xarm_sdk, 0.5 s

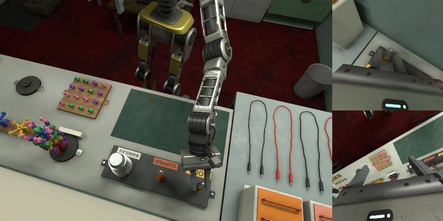R 402 35 401, 0 0 -100, 0 100 0, 110. L 669 541 112, 57 42 -71, 59 -81 0, 29. Base. Camera 799 484 759, -42 -24 -88, -51 86 1
right.set_servo_cartesian([402.1, 34.6, 400.8, -180.0, 0.0, -180.0])
right.set_gripper_position(850)
left.set_servo_cartesian([668.8, 541.0, 112.1, -179.9, -45.0, 36.0])
left.set_gripper_position(221)
base.move(0.0, 0.0, 0.0)

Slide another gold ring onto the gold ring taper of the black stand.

right.set_servo_cartesian([402.1, 34.6, 400.6, -180.0, 0.0, -180.0])
left.set_servo_cartesian([629.9, 524.3, 109.3, -179.9, -45.1, 37.6])
base.move(0.1, 0.0, 0.0)
